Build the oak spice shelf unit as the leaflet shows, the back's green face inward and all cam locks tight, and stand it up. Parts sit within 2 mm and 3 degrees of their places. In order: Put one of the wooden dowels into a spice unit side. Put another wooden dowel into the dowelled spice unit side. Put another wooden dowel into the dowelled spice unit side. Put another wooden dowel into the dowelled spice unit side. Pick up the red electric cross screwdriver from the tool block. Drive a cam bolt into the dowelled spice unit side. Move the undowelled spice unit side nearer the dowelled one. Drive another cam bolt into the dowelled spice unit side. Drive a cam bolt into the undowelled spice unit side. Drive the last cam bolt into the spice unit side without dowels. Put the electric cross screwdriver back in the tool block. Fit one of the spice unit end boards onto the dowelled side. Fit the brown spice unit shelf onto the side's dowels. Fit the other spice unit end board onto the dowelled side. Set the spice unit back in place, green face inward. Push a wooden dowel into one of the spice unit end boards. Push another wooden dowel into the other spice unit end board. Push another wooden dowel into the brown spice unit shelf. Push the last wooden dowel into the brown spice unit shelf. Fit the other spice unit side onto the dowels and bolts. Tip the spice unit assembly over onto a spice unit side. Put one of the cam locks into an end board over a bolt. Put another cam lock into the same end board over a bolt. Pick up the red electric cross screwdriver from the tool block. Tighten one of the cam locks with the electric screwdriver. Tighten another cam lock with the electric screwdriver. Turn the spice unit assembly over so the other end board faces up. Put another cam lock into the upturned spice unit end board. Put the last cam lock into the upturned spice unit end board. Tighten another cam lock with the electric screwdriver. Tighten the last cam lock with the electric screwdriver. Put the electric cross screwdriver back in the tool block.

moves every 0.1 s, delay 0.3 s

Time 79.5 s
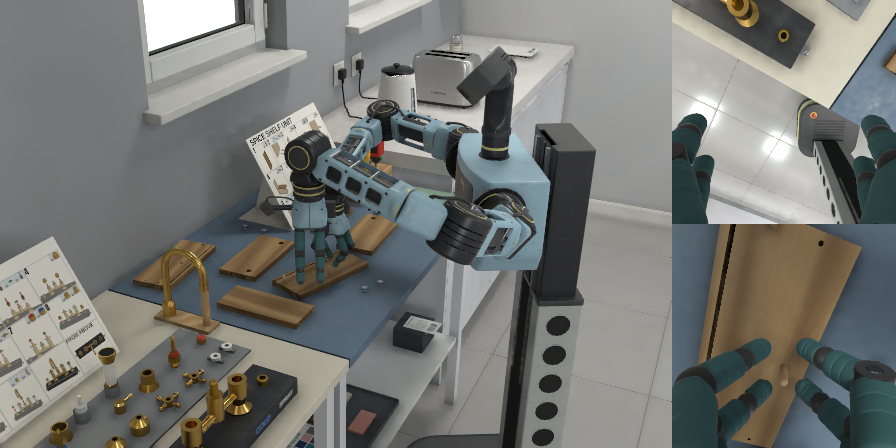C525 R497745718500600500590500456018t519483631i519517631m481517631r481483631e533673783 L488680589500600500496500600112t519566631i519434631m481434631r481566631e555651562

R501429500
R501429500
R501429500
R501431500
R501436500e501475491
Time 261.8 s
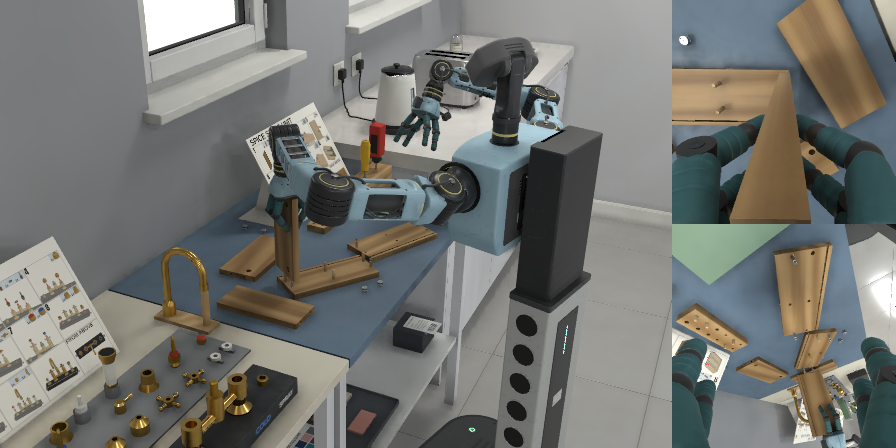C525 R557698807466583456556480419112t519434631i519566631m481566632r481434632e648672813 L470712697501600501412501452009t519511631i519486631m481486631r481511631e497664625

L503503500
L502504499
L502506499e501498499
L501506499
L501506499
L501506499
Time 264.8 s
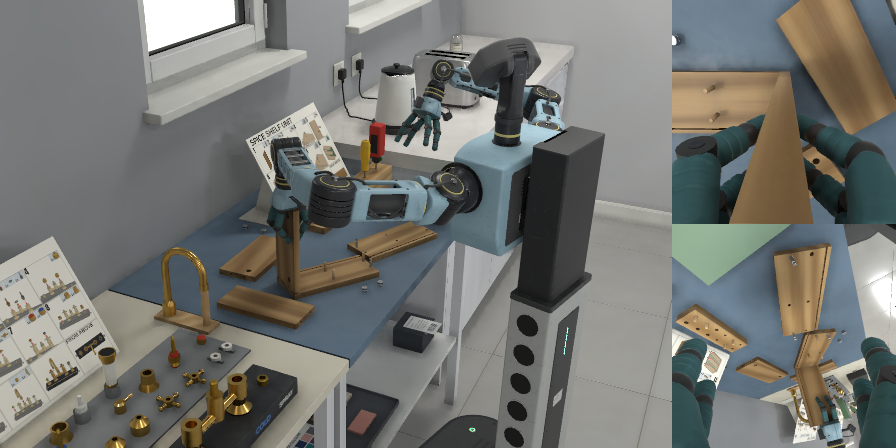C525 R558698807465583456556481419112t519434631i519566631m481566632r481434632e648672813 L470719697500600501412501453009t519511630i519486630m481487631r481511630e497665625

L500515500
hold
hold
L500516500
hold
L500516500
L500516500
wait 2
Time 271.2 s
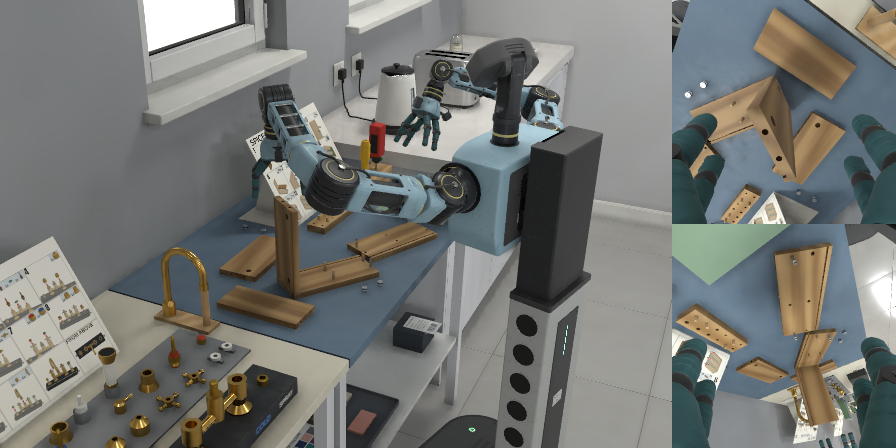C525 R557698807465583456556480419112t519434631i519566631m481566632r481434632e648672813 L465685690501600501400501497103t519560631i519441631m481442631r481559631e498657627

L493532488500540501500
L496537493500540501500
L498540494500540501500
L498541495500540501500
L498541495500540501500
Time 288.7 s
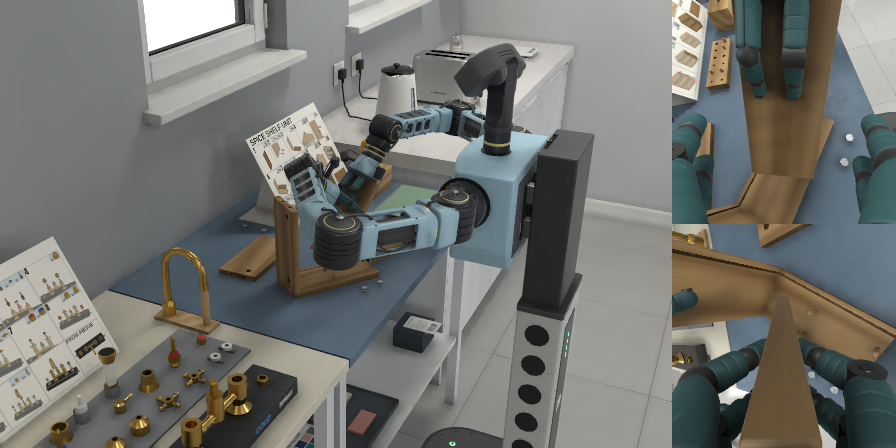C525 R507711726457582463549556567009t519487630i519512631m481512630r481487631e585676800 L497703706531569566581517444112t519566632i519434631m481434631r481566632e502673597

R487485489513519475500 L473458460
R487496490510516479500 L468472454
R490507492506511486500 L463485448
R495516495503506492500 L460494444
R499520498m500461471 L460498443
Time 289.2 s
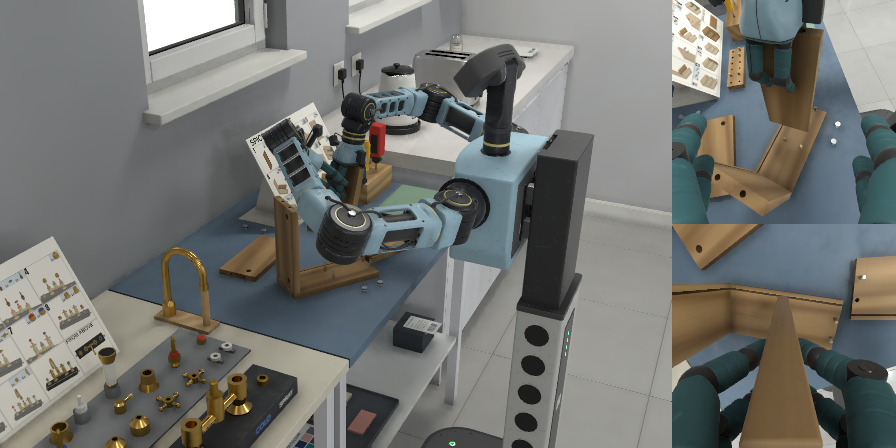C525 R504702724487599494581515556009t519487630i519512631m481512630r481487631e564660782 L487679692532569565581516444112t519566632i519434631m481434631r481566632e505668593

R501517500 L462499444
R502510501 L464500448e499497501
L469500456
L477500467
L486500479
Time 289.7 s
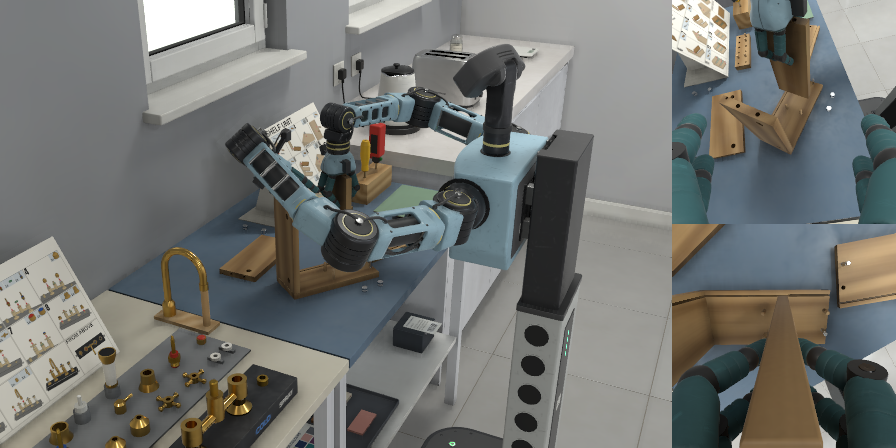C525 R501707722500600500588500548009t519487630i519512631m481512630r481487631e557661773 L470675669532568566581517444112t519566632i519434631m481434631r481566632e508669589

L494499489
L499499496
hold
hold
hold
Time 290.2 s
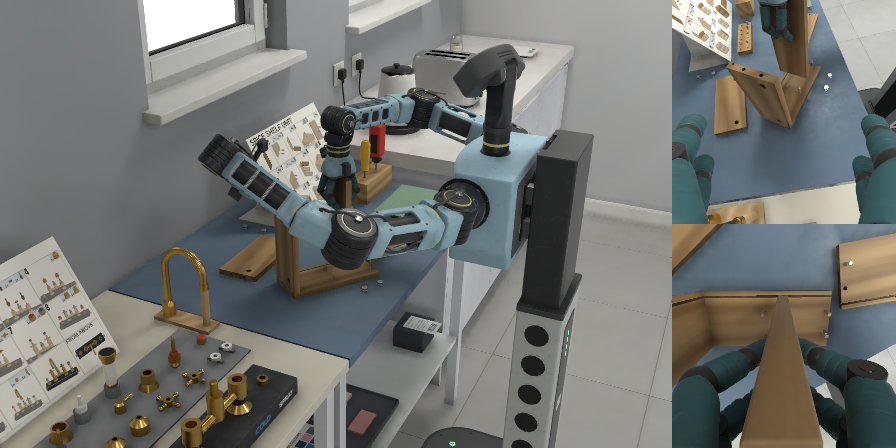C525 R501709722500600500588500548009t519487630i519512631m481512630r481487631e557661774 L461676655532568566581516444112t519566632i519434631m481434631r481566632e507668590

hold
L502499501
L503499502
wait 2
Rt500527485
hold
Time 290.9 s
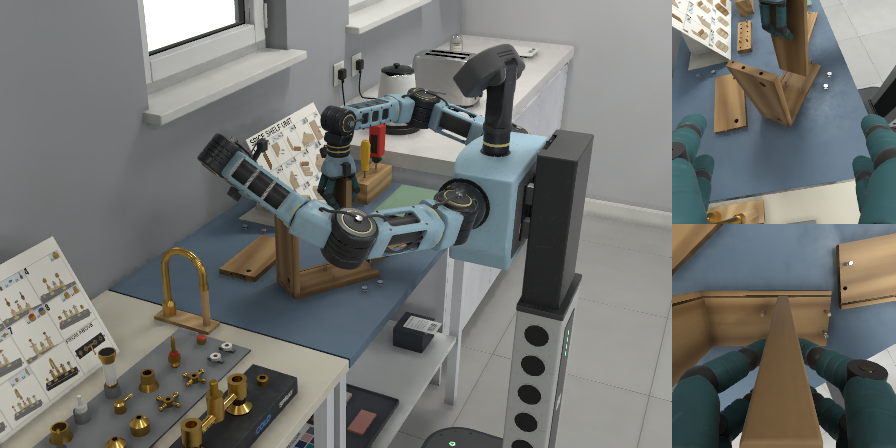C525 R501709722500600500588500548009t519487630i519512631m481512630r481487631e557661774 L461675655532569565581516444112t519566632i519434631m481434631r481566632e507668590

hold
R496499495
R491499490
R485500484500501500500
R484501482
R487502486
R493503492
R498505497
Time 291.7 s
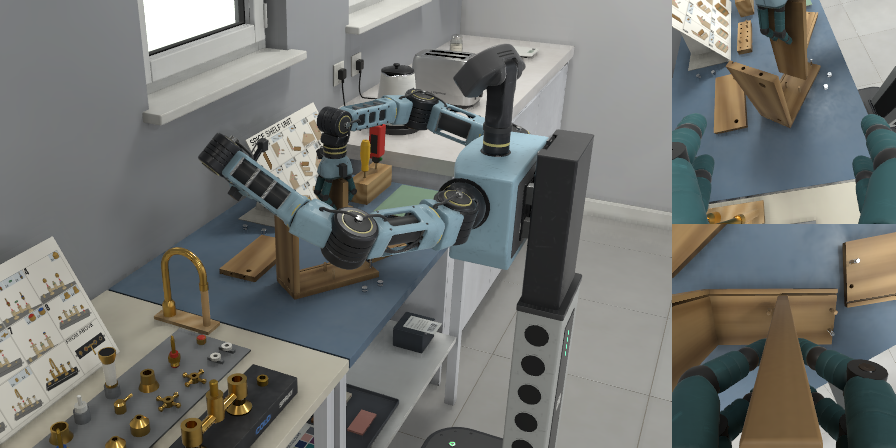C525 R498709719500600500588500548009t519487630i519512631m481512630r481487631e555662770 L461675655532569565581516444112t519566632i519434631m481434631r481566632e507668590

R501505500500500501500
L502499501
R501501500
hold
hold
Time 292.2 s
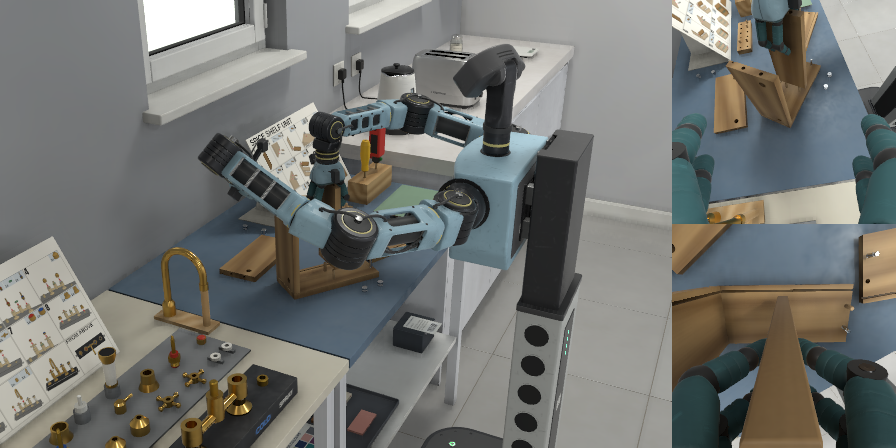C525 R494711715501600500588500547009t519487630i519512631m481512630r481487631e552663765 L461675655532569565581516444112t519566632i519434631m481434631r481566632e507668590

hold
hold
R502500500
R503502500
R503504500
R502505501
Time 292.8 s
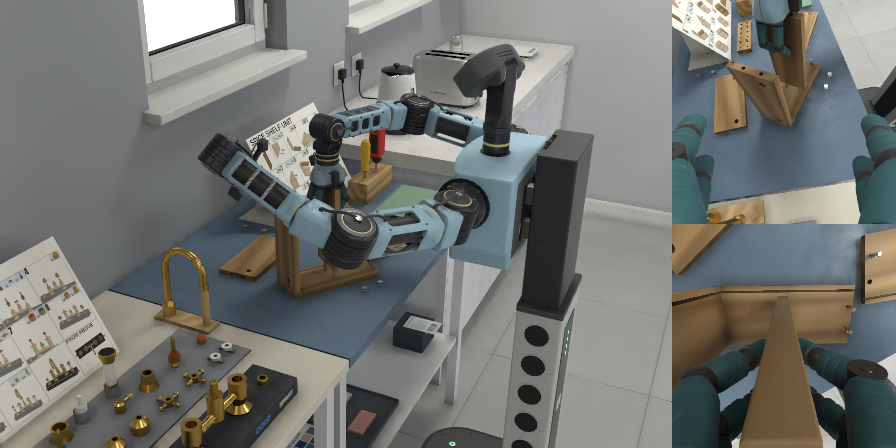C525 R494712715500600500588500547009t519487630i519512631m481512630r481487631e552663765 L461676655532569565581516444112t519566632i519434631m481434631r481566632e507668590

R502506501
R502506501
R502506501
R502506501
R501508501
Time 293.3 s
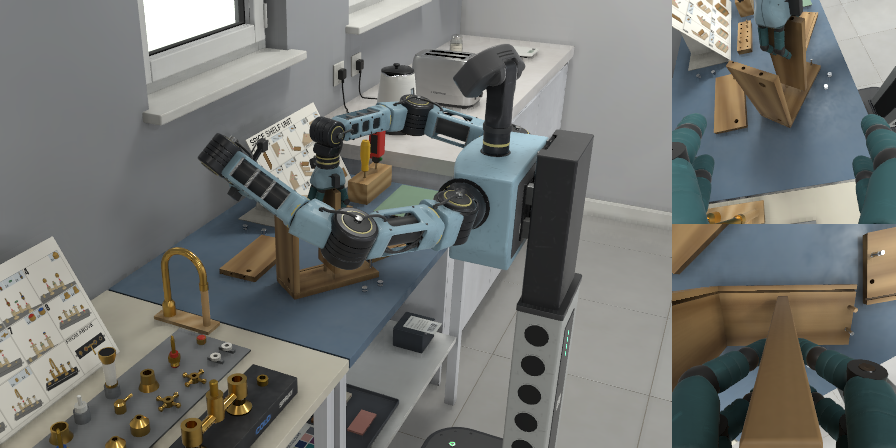C525 R494714715500600500588500547009t519487630i519512631m481512630r481487631e552664765 L461676655532569565581516444112t519566632i519434631m481434631r481566632e507668590

R501509501
R501510501
R501511500
hold
Rt500528484
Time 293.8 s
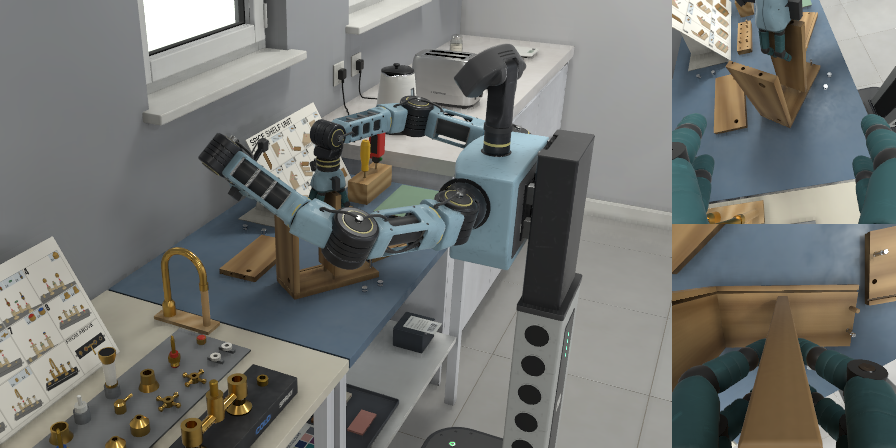C525 R494716715500600500588500547009t519487630i519512631m481512630r481487631e552665766 L461675655532569565581516444112t519566632i519434631m481434631r481566632e507668590

R501508501
hold
hold
R501499501
hold
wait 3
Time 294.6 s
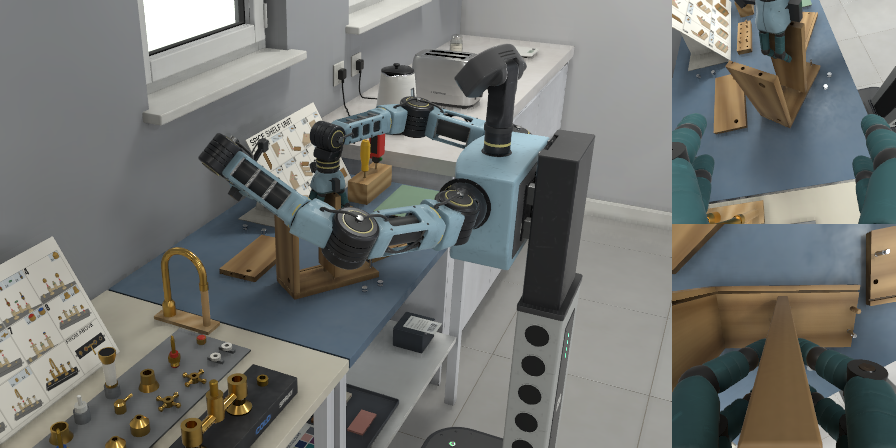C525 R494716715500600500588500547009t519487630i519512631m481512630r481487631e552665765 L461676655532569565581516444112t519566632i519434631m481434631r481566632e507668590

R502498501
hold
hold
hold
R502499500t500523488i500466478m500467479r500534479
Rt500509496i500486494m500486494r500514494
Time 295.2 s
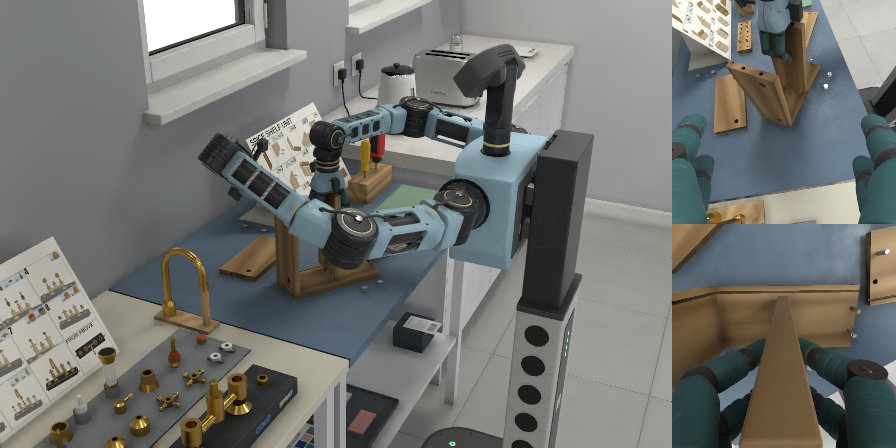C525 R494716715500600500588500547009t519487630i519512631m481512630r481487631e552665766 L461676655532569565581516444112t519566632i519434631m481434631r481566632e507668590

Rt500499500i500501500m500501500r500499500
Rt500497500i500503500m500503500r500497500
Rt500496500i500505500m500505500r500496500
Rt500494500i500508500m500507500r500494500
hold
Rt500497501i500504500r500497500
hold
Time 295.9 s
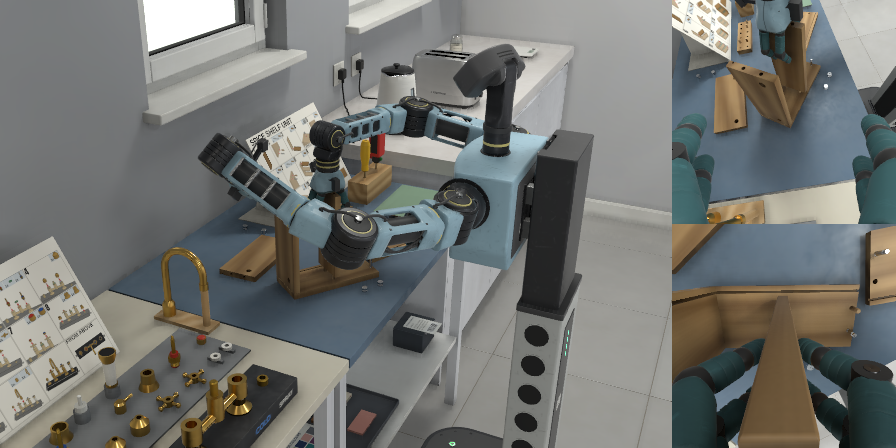C525 R494716715500600500588500547017t519483630i519516631m481516631r481483631e552665765 L461675655532569565581516444112t519566632i519434631m481434631r481566632e507668590

R501497501
R502491501
R502476501
R502459501
R502448500
R502444500
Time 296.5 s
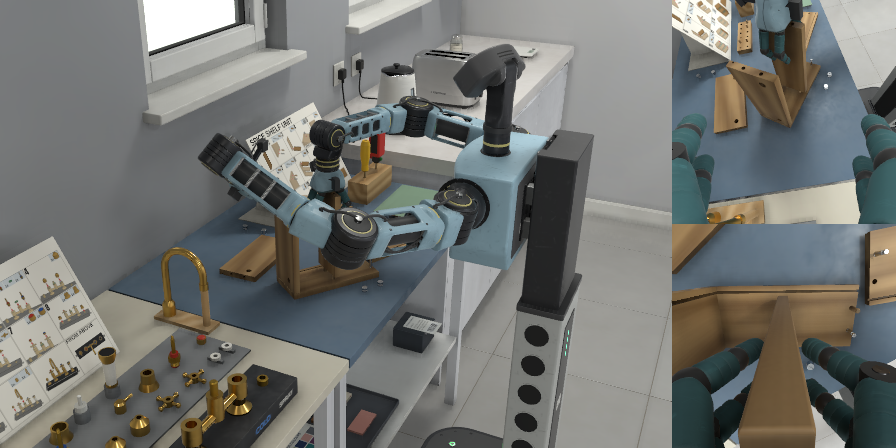C525 R494715715500600500588500547026t519479631i519521631m481521631r481479631e552664765 L461676655532569565581516444112t519566632i519434631m481434631r481566632e507668590

R502453500
R502465500
R502480500
hold
hold
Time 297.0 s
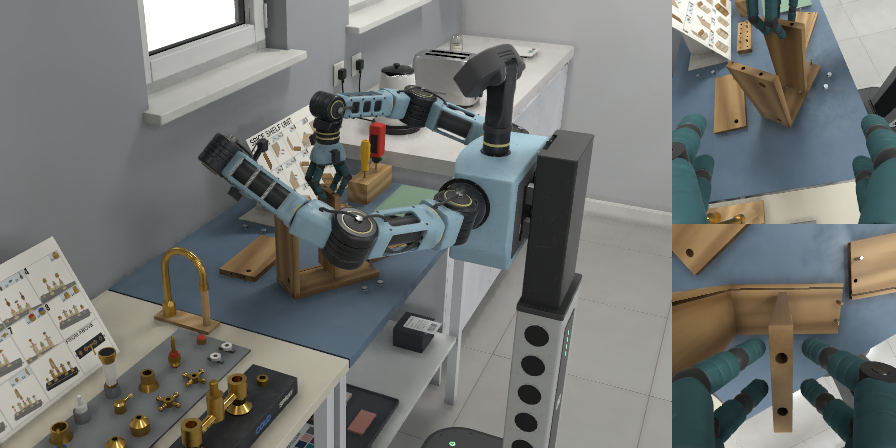C525 R494696715500600500588500547026t519479631i519521631m481521631r481479631e553656762 L461675655532569565581516444112t519566632i519434631m481434631r481566632e507668590

hold
hold
R502497505499504500500t500506500i500495500m500495500r500505500 L504498505499496500500t500495500i500505500m500505500r500495500
R502495509497509500500 L506498509498490501500
R501494514494516499500t500506500i500495500r500505500 L509498514496482501500i500505500
R499494516492521499500t500506500i500495500m500495500r500505500 L511499516494474501500t500497499i500504499m500503499r500497499
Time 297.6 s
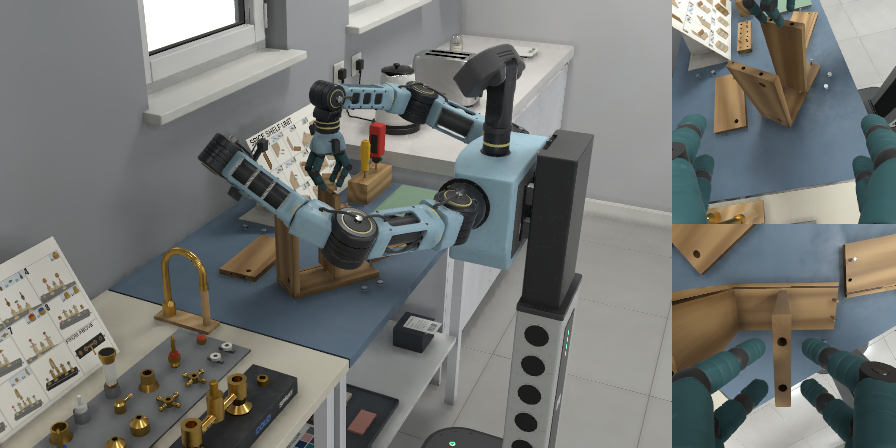C525 R494691715500600500588500547026t519479631i519521631m481521631r481479631e553654761 L461675655532569565581516444112t519566632i519434631m481434631r481566632e507668590

R497494518490525498500t500506500i500495500m500495500r500505500 L513501517492468501500t500496499i500504499m500503499r500497499
R495494519489527498500t500506500i500495500m500495500r500505500 L513502518491464501500i500505500m500504500r500496500
R496496517490524498500t500506500i500495500m500495500r500505500 L513502519491463501500t500495500i500506500m500505500r500496500
R497498514492519498500t500506500i500495500m500495500r500505500 L512501519492462501500t500494500i500506500m500505500r500495500
R499503508495512499500i500495500m500495500r500505500 L512501519492462500500t500494500i500506500m500505500
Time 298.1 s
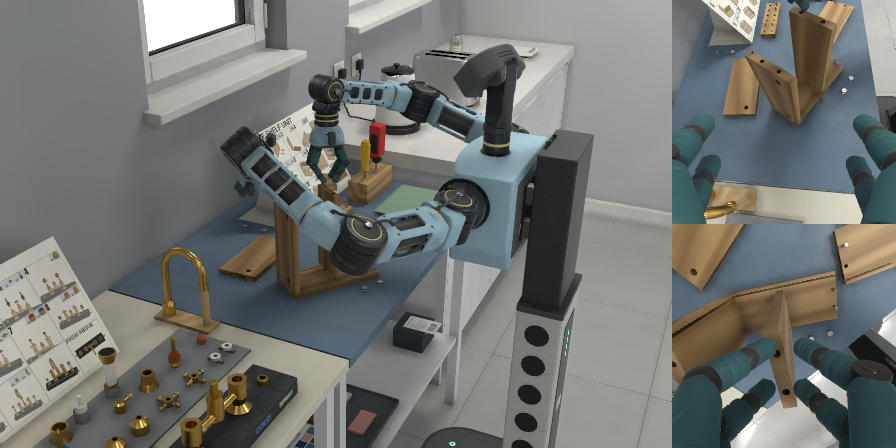C525 R494689720501600492597502526010t519488631i519514631m481515631r481486631e555654765 L463676661513574566593514467102t519559631i519441631m481440631r481560631e512669584

R500508504497507499500i500495500m500495500r500505500 L511501519492461499500t500495500i500506500m500504500r500496500
R501512502499503500500i500495500m500495500r500504500 L511502518493461497500t500494500i500506500m500505500r500496500
R501514501t500508496i500488494m500490495r500510495 L510502518493461495500t500494500i500506500m500505500r500496500e485485519
Rt500505498i500494497m500495498r500505498 L510502518494462494500t500494500i500506500m500505500r500496500e483482524
R502505501m500496498 L510502517494462494500t500494500i500506500m500505500r500496500e482478530
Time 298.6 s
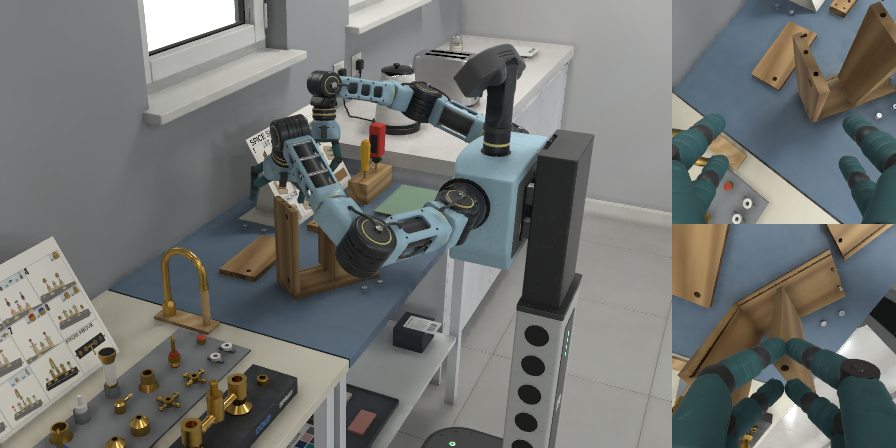C525 R492689725500598481600500500000t519494632i519508632m481508631r481493631e557656770 L467677668478582553597513520086t519551631i519449631m481447631r481554631e514668582

Ri500494498m500496498r500505498 L510503516494462494500t500494500i500506500m500505500r500495500
R502500500i500494498r500505498 L510503515494461494500t500495500i500506500m500505500r500495500
Rt500503498m500496498 L510502515495461493500t500495500i500506500m500505500r500495500
Ri500495497 L510502515496461492500t500495500i500506500m500505500r500495500
Rr500504498 L511502514498461492500t500495500i500505500m500505500r500495500
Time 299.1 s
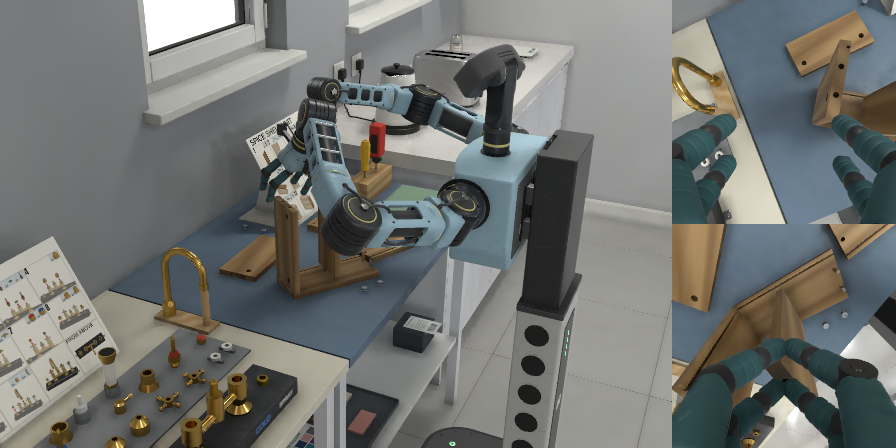C525 R492693725500598481600500499000t519495631i519507631m481506631r481494631e557658771 L470679675463589527573510568069t519542631i519457631m481453631r481548631e508661592

L511503513499462491500t500495500i500505500m500505500r500495500e492483535
Rm500496498 L511503512500462491500t500495500i500505500m500505500r500495500e498478530
L512503512500462491500t500495500i500505500m500505500r500495500e503474527
L512503511501461492500t500495500i500505500m500505500r500495500e506473525
Rt500502499 L513503511502461492500t500495500i500505500m500505500r500495500e506477523
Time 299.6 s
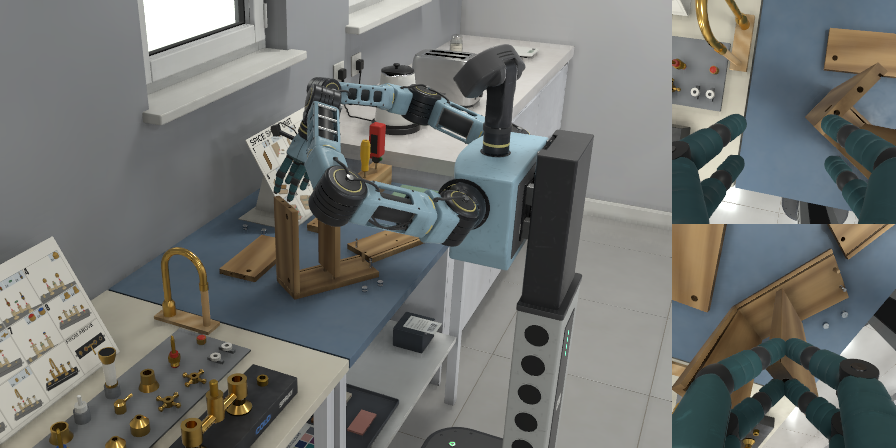C525 R492693725500598481600500499000t519495631i519508631m481507631r481494631e557658771 L473680680466594501525508596054t519535631i519465631m481460631r481541631e502653608

L513502511503461492500t500495500i500505500m500505500r500495500e504485519
Ri500496498 L514502510505462493500t500495500i500505500m500505500r500495500e501492515
L515503510506462493500t500495500i500505500m500505500r500495500e500497511
Rm500497498 L515504510507462494500t500495500i500505500m500505500r500495500
L516504510507462494500t500495500i500505500m500505500r500495500
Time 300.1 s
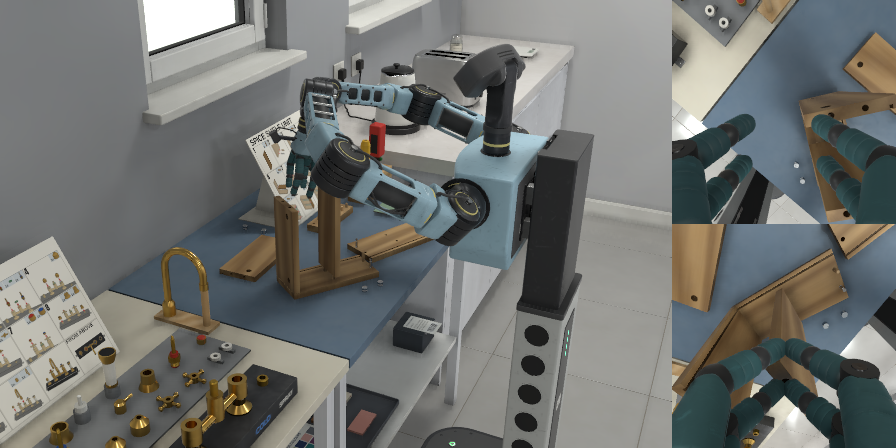C525 R492693725500598481600500499000t519495631i519507631m481507631r481494631e557658771 L478682685482598488470507595040t519527631i519471631m481467631r481535631e503643618

L517503511508462495500t500495500i500505500m500505500r500495500
L518503511508461495500t500495500i500505500m500505500r500495500
L518503512508461496500t500495500i500505500m500505500r500494500
Rr500503498 L519503512509461497500t500495500i500505500m500505500r500494500
L520503513509462499500t500495500i500504500m500505500r500494500e504495493
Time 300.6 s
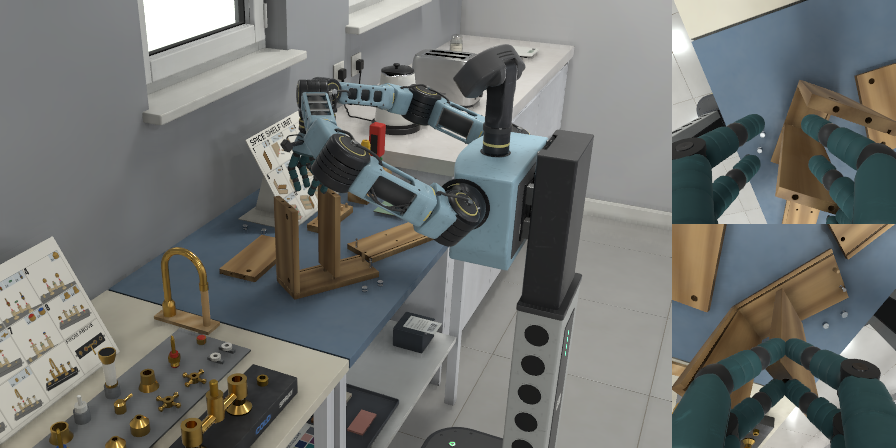C525 R492693725500598481600500499000t519495631i519508631m481507630r481494631e557658771 L485684689497600492424503565025t519520631i519478631m481473631r481528631e503642620

L520503513509462501500t500495500i500504500m500505500r500494500e504496492
L520503514509462501500t500495500i500504500m500505500r500494500
L520503515510462502500t500495500i500504500m500505500r500494500
Rt500502499 L520503516510462502500t500495500i500504500m500505500r500494500
L519504515508466502500t500495500i500504500m500505500r500494500
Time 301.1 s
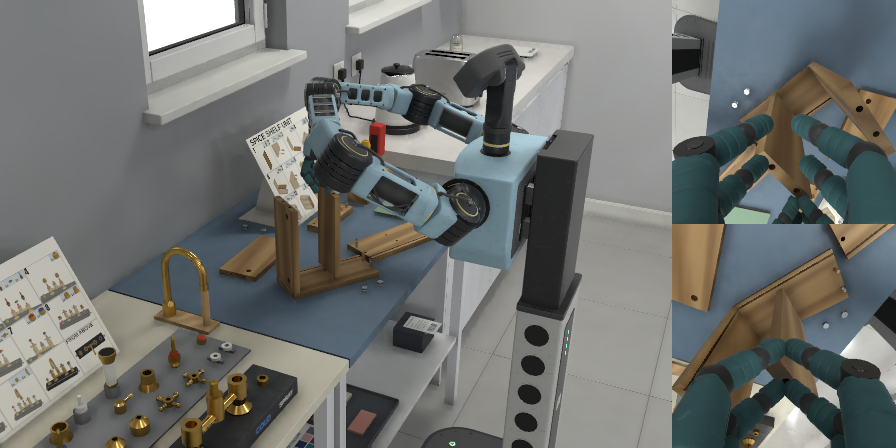C525 R492693725500598480600500499000t519495631i519508631m481507630r481494630e557658771 L492685695501600505401501513011t519512631i519485631m481480631r481520631e505641618

L516504513507472501500i500504500m500505500r500494500
L511507509505481500500i500504500m500505500r500494500
L507510505503489500500i500505500m500505500r500494500
Ri500497498 L504514502i500505500m500505500r500494500
L502515500501498500500m500505500
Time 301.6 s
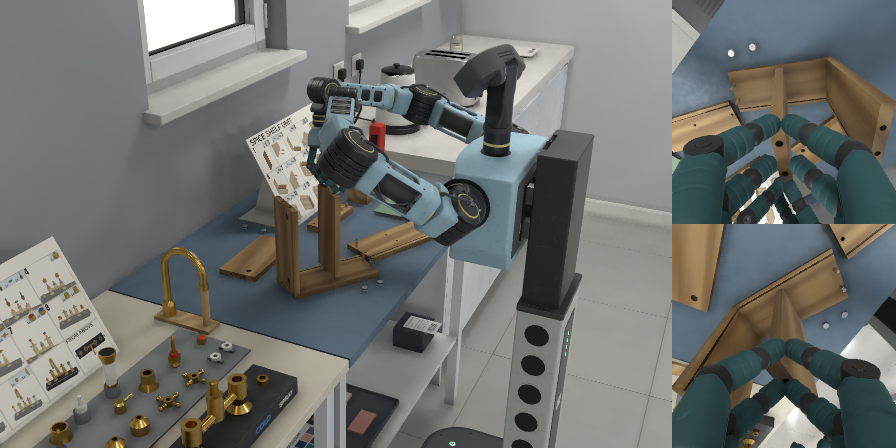C525 R492693725500598481600500499000t519495631i519508631m481507630r481494630e557658771 L500687702492599515408499462000t519505631i519490631m481487631r481511631e507638617

Lt500496498i500505498m500504498r500496498
L501505500t500495498i500507497m500505497r500495497
Li500506497
Li500506497m500505498r500495498
Lr500495498
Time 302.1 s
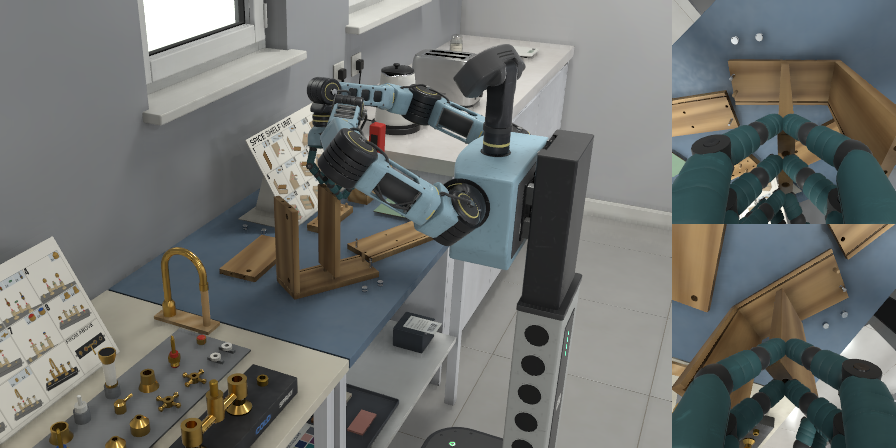C525 R492693725500598480600500499000t519495631i519508630m481507630r481494630e557658771 L501692703491598517412500453000t519506631i519492632m481492632r481506632e507638617

Lt500496498
hold
Lt500497498
L501499499i500505497
hold
Lm500504498r500496498
L501500500t500497499i500505498
L501500500
Lt500498499
Li500505498
R502502500 L501502500
R502507500 L501506500
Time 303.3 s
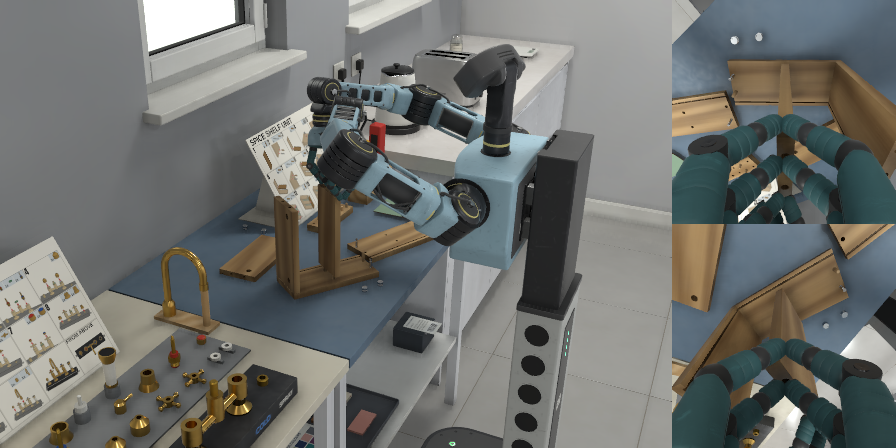C525 R492693725500598480600500499000t519495631i519508630m481507630r481494630e557658771 L501693703491598518412500453000t519505631i519492631m481493631r481505631e506639617

R501510500 L501510500
R501510501 L501510500
R501512500i500496499 L501512500i500504498m500504498
R500513501 L500513500r500498499
R499514501r500502500 L500513500
R500514501 L501514500
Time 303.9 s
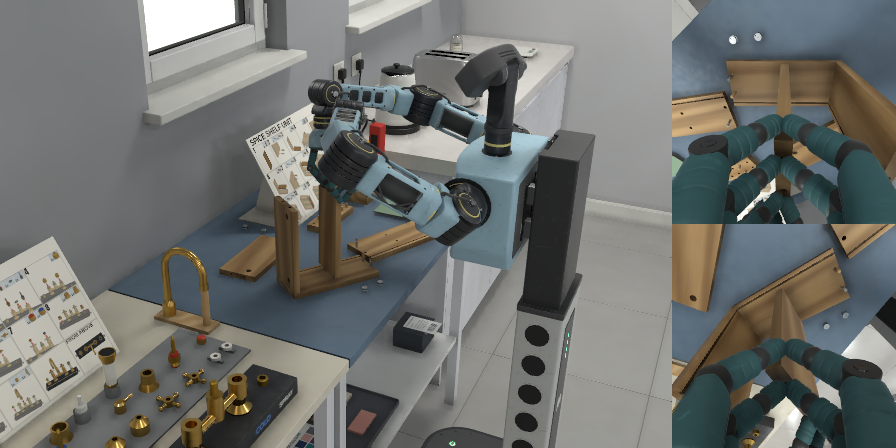C525 R492694725499598480600501499000t519495631i519508630m481507630r481495629e557659772 L501694703490598518412500453000t519505631i519492631m481492631r481504629e506639616

R500515500m500497499 L502514500t500498499
R500516501 L502515500r500499501
R500517501 L501516500m500504499
R500518501 L501517500
R500518501 L501517500m500503499
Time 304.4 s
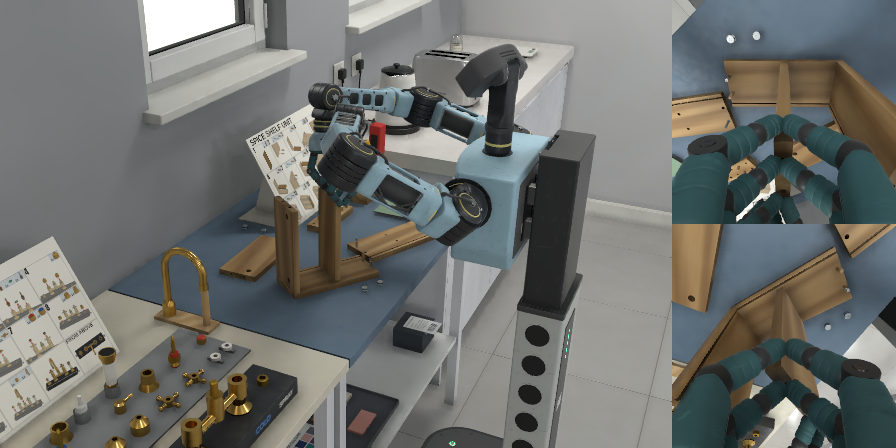C525 R492696725499598479600501499000t519495631i519508631m481508629r481495629e557661773 L501697703489598519412500452000t519505631i519492631m481492630r481504628e505640616

R500517501m500497500 Lt500497499
Rr500502501
hold
Rr500502501 Lt500498499r500499501
hold
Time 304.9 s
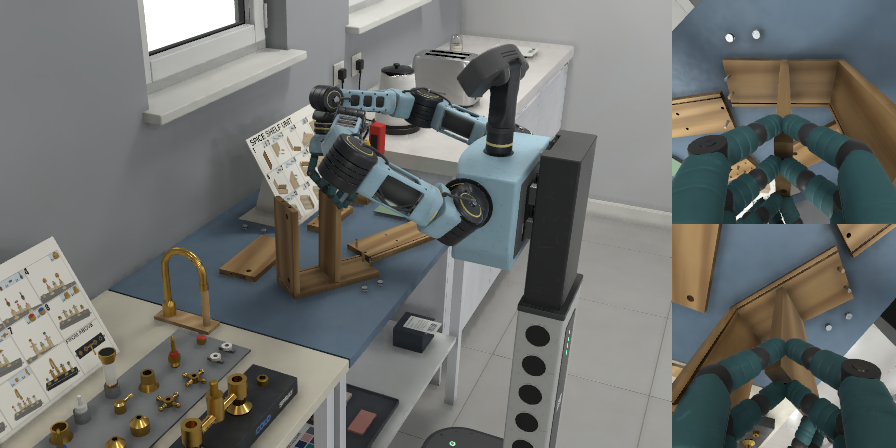C525 R492698725498598478600502499000t519495631i519508631m481507629r481494628e557661773 L501698703488597520412499452000t519505631i519492631m481492630r481504628e505641616

Li500504498
R499516501r500502501 L500515500r500499502
R499517501t500501499m500498500 L500516500
Lm500502500r500499502
R499517501r500502501
Rt500502499 L500516500r500500502
hold
Li500503499
hold
R499514501r500502501 L500512500
R499509501 L500506500
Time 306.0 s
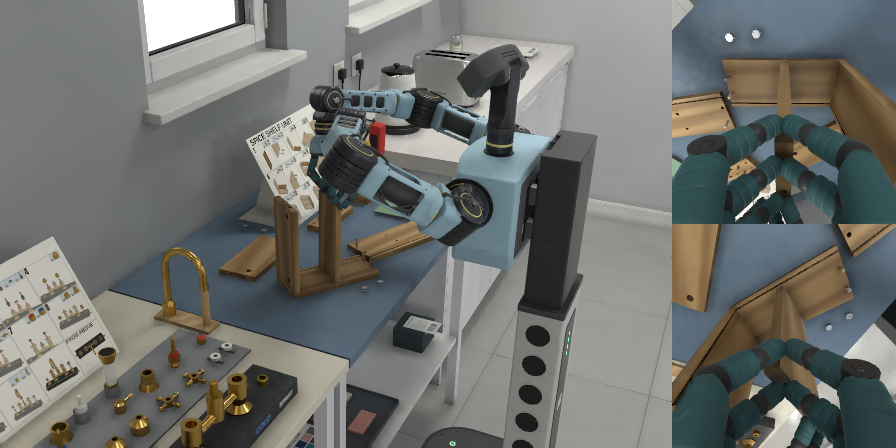C525 R492698725498598478600502499000t519494630i519507630m481507629r481494628e557662774 L501698703488597520412499452000t519505631i519492630m481492630r481505627e505641616

R499503501 L500499500m500501500r500500502
R499498500 L501492500
R500490500 L500483499e504492502
R502480500 L500472497t500499499
R503474499 L494470489m500502499
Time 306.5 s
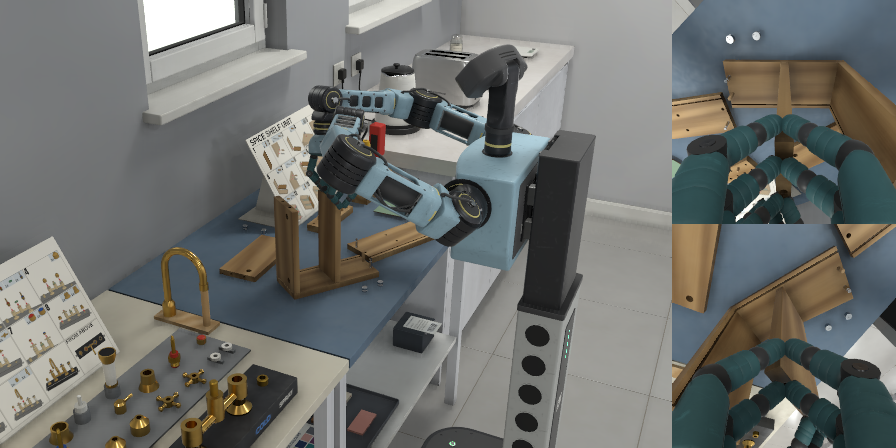C525 R492698725499598479600501499000t519494630i519507630m481507629r481494628e557662773 L501698703490598519412500453000t519505630i519492631m481492630r481505628e505641616

R503475498 L486476479r500498499
R501483499 L474483466m500503499
R500491499 L463488455
Rm500497499 L457489447
L455490443e508519463
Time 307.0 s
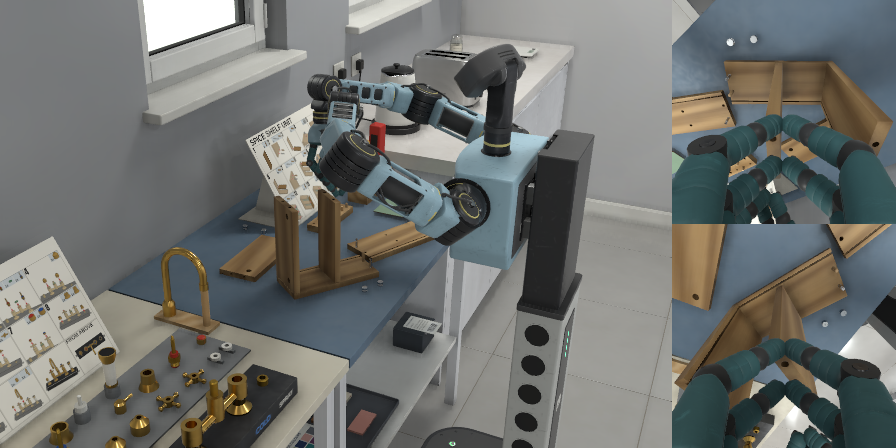C525 R492690725499598480600501499000t519494630i519507630m481508630r481494630e557658771 L498688698491598518412500453000t519506630i519492631m481492630r481506629e507639613

L455489442
Rr500503499 L454489442i500504498m500503499
L456489445r500497499
L458490448
Rm500497499 L465492456r500497500
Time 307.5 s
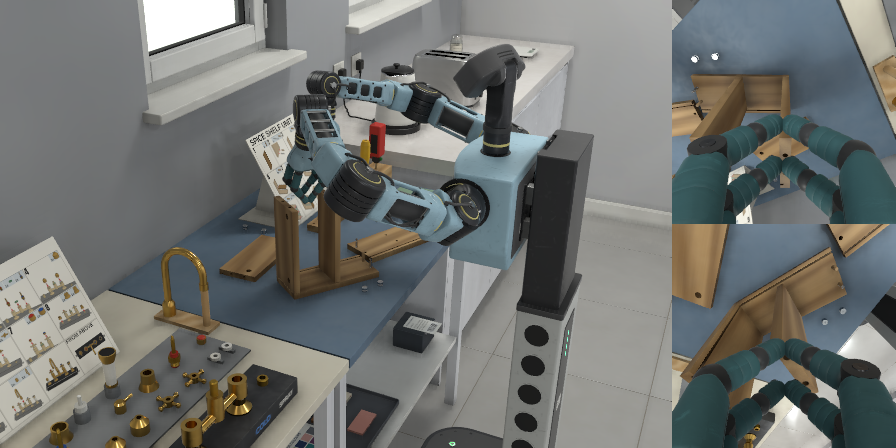C525 R491688724499598480600500499000t519494630i519507630m481507630r481494630e557656770 L479683676491598519412501453000t519506630i519492631m481492630r481506629e510647597

L474494466
L484496479
L492498490
hold
hold
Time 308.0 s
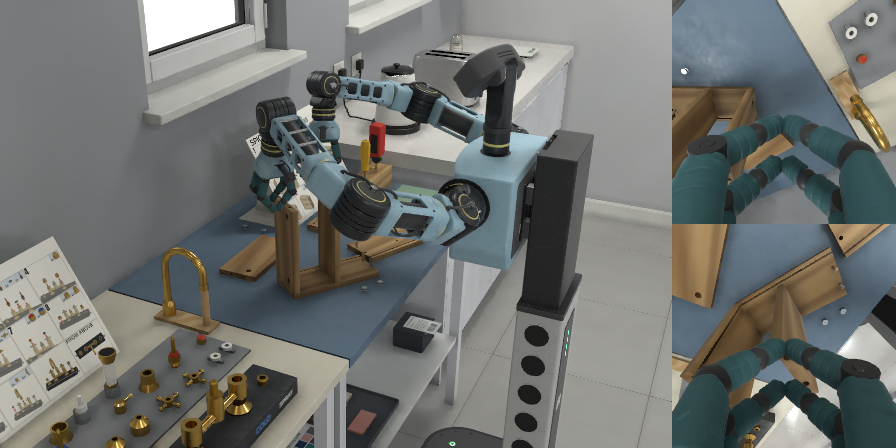C525 R491688724500598481600500499000t519494630i519507630m481507630r481494630e557656770 L464679656491598519412501453000t519506630i519493630m481492630r481505630e512653590

Rm500496499
Lm500504499
B501500501
L502499500i500503499 B507496509
B519488523
B532481538
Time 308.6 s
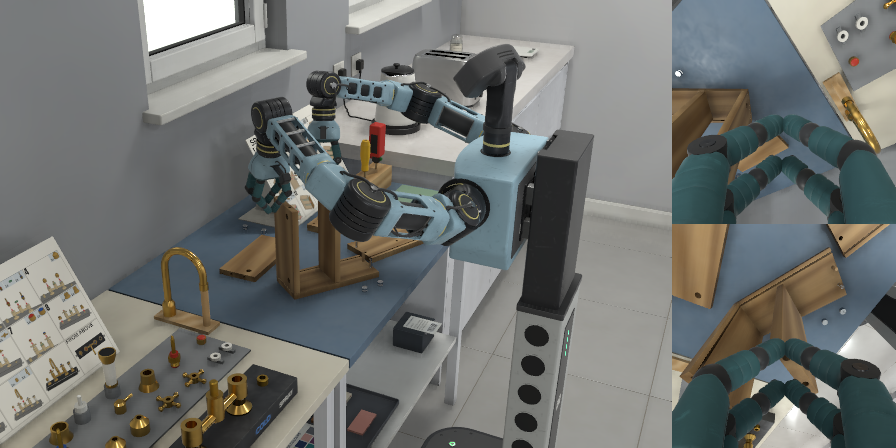C525 R491688724500598481600500499000t519494630i519507630m481507630r481494630e557656770 L462679655491598518412500453000t519506630i519493630m481492630r481505630e512653590

B541476550
B546473555
B546473555
B540477548
B530483536
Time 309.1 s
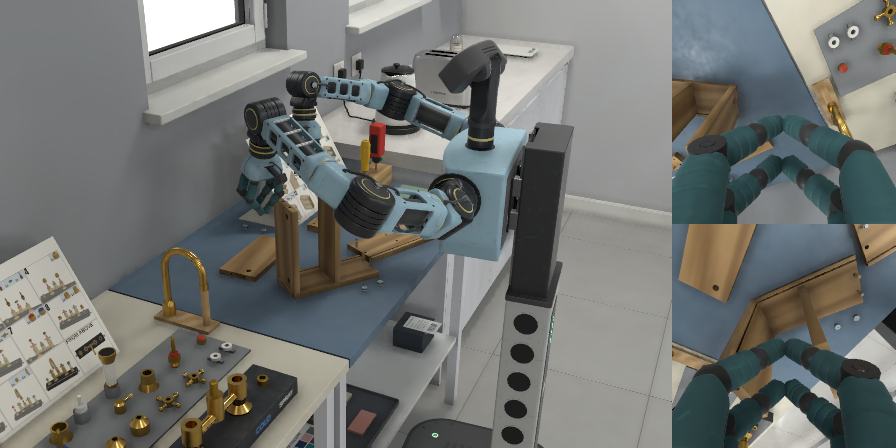C525 R477689725502598480599500511000t519494630i519507630m481507630r481494630e540657776 L456679651489598516418500442000t519506630i519493630m481492631r481505630e514653593

B517490521
hold
hold
hold
hold
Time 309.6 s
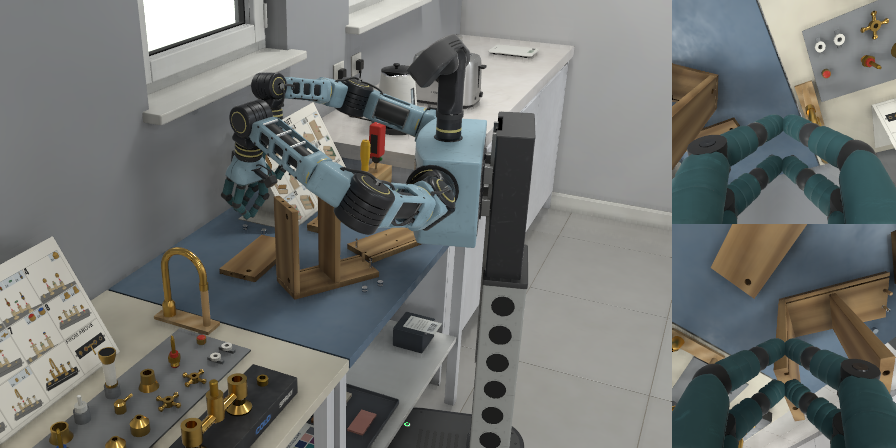C525 R460689722505598481597500525000t519494630i519507630m481507630r481494630e513656783 L450679647487598515427500432000t519506630i519493630m481492631r481505630e516654597

Rt500503499
Lt500497500
hold
Lt500498499
Rt500502499
